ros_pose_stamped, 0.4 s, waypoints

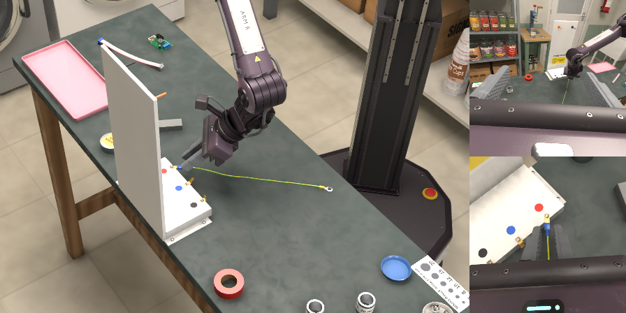R 475 -466 46, 9 -65 -75, -99 -15 0, 18. L 489 109 432, 33 -93 -16, -94 -34 4, 110. Camera 1581 -221 1242, -69 -9 -72, -15 99 2
right_pose: {position: {x: 0.4753, y: -0.4663, z: 0.0461}, orientation: {x: 0.710, y: -0.610, z: 0.265, w: 0.230}}
right_gripper: {position: 0.0182}
left_pose: {position: {x: 0.4894, y: 0.1094, z: 0.4320}, orientation: {x: 0.630, y: -0.429, z: 0.521, w: 0.384}}
left_gripper: {position: 0.1100}

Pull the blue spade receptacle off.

right_pose: {position: {x: 0.4774, y: -0.4782, z: 0.0321}, orientation: {x: 0.710, y: -0.610, z: 0.268, w: 0.228}}
right_gripper: {position: 0.0092}
left_pose: {position: {x: 0.4891, y: 0.1100, z: 0.4321}, orientation: {x: 0.630, y: -0.429, z: 0.522, w: 0.384}}
